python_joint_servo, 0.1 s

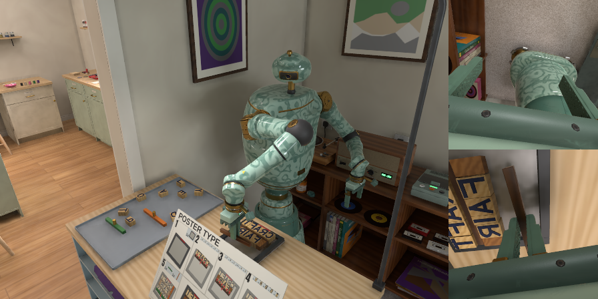R joints 114 9 119 118 71 63 31, 256 -533 922, -1 -1 -100, 18 -98 0, 11. L joints 25 43 -54 116 75 -110 92, 331 207 762, 0 0 -100, 0 -100 0, 110. Torso joints 340. Base. Camera 962 -1146 1711, -70 57 -42, 65 76 -4
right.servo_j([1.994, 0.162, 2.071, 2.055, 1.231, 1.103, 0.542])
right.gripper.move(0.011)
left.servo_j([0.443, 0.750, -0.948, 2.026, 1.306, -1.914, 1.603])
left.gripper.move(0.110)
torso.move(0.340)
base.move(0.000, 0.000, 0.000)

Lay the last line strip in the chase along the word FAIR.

right.servo_j([1.970, 0.096, 2.095, 2.055, 1.244, 1.127, 0.685])
right.gripper.move(0.000)
left.servo_j([0.442, 0.750, -0.948, 2.028, 1.306, -1.914, 1.604])
